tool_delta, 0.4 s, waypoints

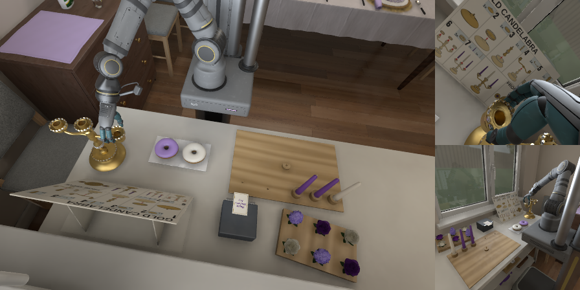R -302 614 407, -4 100 2, -24 2 -97, 49, tips 13 6 105, 17 67 106, 3 68 105. Base. Camera 1597, 4 86 52, 100 -5 0

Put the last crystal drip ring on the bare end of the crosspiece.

R500499511500500500485t500510500i500493499m500498499 B500500500
